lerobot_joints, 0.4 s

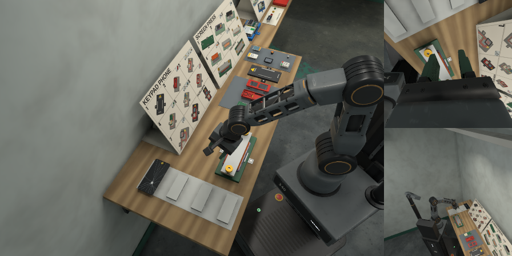R joints 39 2 129 0 30 115, 356 -243 172, 25 -20 -95, 39 -88 29, 42. Torso joints 513. Base. Camera 701 209 1035, -29 -54 -79, -86 50 -2
{"j1.pos": 39.4, "j2.pos": 1.8, "j3.pos": 129.5, "j4.pos": -0.1, "j5.pos": 30.1, "j6.pos": 115.5, "grip.pos": 45, "t1.pos": 512.6, "forward.pos": 0.0, "left.pos": 0.0, "turn_left.pos": 0.0}

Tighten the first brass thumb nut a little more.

{"done": true}
